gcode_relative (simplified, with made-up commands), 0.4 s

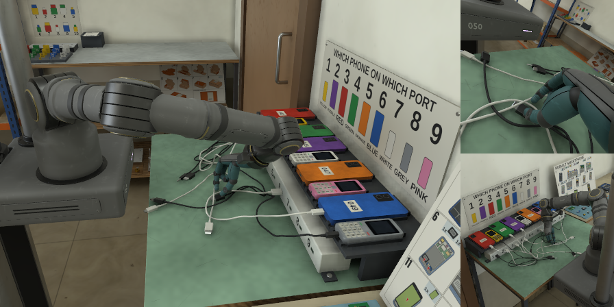R 390 -45 20, -36 -12 -93, -42 91 5, 5, tips 13 27 103, 13 52 104, 5 37 60. Base. Camera 297 -776 502, 14 88 -46, 99 -15 1

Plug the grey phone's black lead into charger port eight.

G91 G1 X-0.2 Y-0.6 Z-5.3 A3.6 B1.3 C-0.1 S8.4
M100 (thumb) -1.1 -5.7 2.3
M100 (index) -1.8 5.2 2.0
M100 (middle) 0.0 0.0 3.1
